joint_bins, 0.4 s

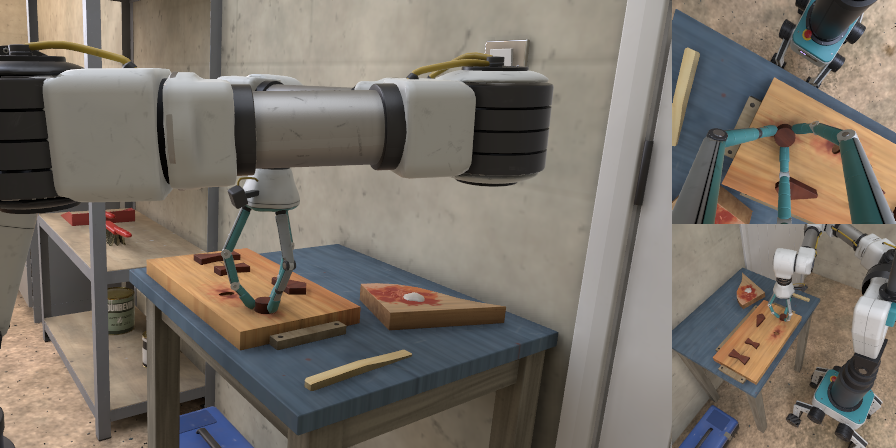R joints 106 28 -89 137 95 -90 19, 413 10 42, 0 0 -100, 0 100 0, 26, tips 0 -18 198, 18 10 199, -17 11 199. Torso joints 202. Camera 18 -720 350, 56 80 -22, 82 -56 6

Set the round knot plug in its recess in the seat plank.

127 128 127 128 127 128 128 40 128 115 132 146 138 134 110 138 135 128
